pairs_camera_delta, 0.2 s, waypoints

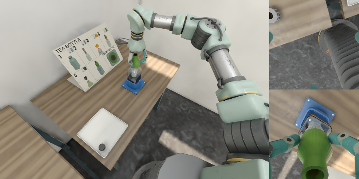R 5 -162 706, -4 60 80, 57 -64 51, 53, tips 0 -35 146, 32 17 147, -28 17 147. L -211 287 239, -4 60 80, 41 -72 56, 142, tips 0 82 147, 71 -41 147, -71 -41 147. Base. Camera 682, 4 -60 -80

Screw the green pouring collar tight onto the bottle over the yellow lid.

R: position x=+0 y=+1 z=+0 rotation rx=-1.4 ry=+18.9 rz=+25.2 grip=-31 thumb thumb_x=+0 thumb_y=+16 thumb_z=-5 index index_x=-20 index_y=-11 index_z=-8 middle middle_x=+16 middle_y=-11 middle_z=-8 | L: position x=+0 y=+0 z=+0 rotation rx=+0.1 ry=+0.0 rz=+0.0 | base forward=+0 left=+0 turn_left=+0.0
